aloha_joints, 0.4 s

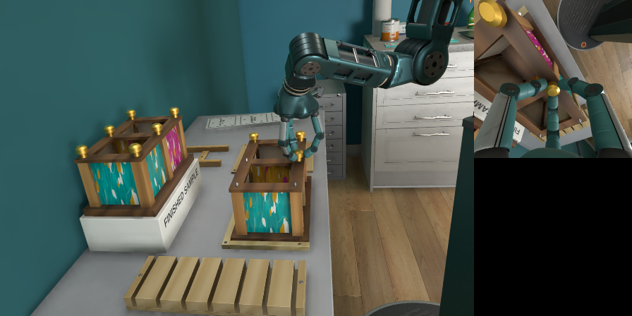R joints -86 7 102 -42 -106 -102, 177 328 156, 0 0 -100, -99 11 0, 23, tips 0 -20 152, 17 10 151, -17 10 152. Torso joints 833. Base. Camera -560 735 525, 86 -30 -40, -37 -92 -11
[-1.493, 0.128, 1.781, -0.733, -1.845, -1.773, 0.15, 0.000, -0.020, 0.152, 0.017, 0.010, 0.151, -0.017, 0.010, 0.152, 0.833, 0.000, 0.000, 0.000]

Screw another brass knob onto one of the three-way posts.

[-1.389, 0.147, 1.905, -0.732, -1.896, -1.974, 0.20, 0.000, -0.025, 0.152, 0.021, 0.012, 0.151, -0.022, 0.013, 0.152, 0.833, 0.000, 0.000, 0.000]
